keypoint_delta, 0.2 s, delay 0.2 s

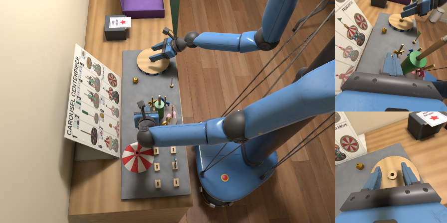R -44 1008 860, -81 58 11, 14 0 99, 56. L -66 977 530, -7 56 83, 100 1 8, 3. Base. Camera 1090, 2 88 47, 100 -3 0

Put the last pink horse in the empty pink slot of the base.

R499500500 L499504500497500500506501501 B500500500
